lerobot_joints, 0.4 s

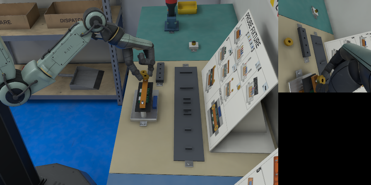R joints -46 -1 125 -16 -83 -18, 455 289 97, 33 -26 -91, 62 78 0, 10, tips 21 36 148, 21 75 150, 9 54 76, -13 51 68. Torso joints 646. Camera 841 -585 771, -34 71 -62, 92 37 -8
{"j1.pos": -45.6, "j2.pos": -0.5, "j3.pos": 124.7, "j4.pos": -15.8, "j5.pos": -83.3, "j6.pos": -18.4, "grip.pos": 9, "thumb_x.pos": 20.7, "thumb_y.pos": 35.7, "thumb_z.pos": 148.2, "index_x.pos": 20.7, "index_y.pos": 75.3, "index_z.pos": 150.2, "middle_x.pos": 8.6, "middle_y.pos": 53.9, "middle_z.pos": 76.3, "ring_x.pos": -13.4, "ring_y.pos": 51.1, "ring_z.pos": 68.3, "t1.pos": 645.5}

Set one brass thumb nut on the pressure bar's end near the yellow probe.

{"j1.pos": -52.3, "j2.pos": 4.1, "j3.pos": 118.8, "j4.pos": -32.7, "j5.pos": -91.4, "j6.pos": 2.9, "grip.pos": 0, "thumb_x.pos": 21.4, "thumb_y.pos": 43.8, "thumb_z.pos": 146.1, "index_x.pos": 21.7, "index_y.pos": 66.4, "index_z.pos": 148.2, "middle_x.pos": 8.6, "middle_y.pos": 54.0, "middle_z.pos": 76.5, "ring_x.pos": -13.4, "ring_y.pos": 51.0, "ring_z.pos": 68.5, "t1.pos": 645.5}
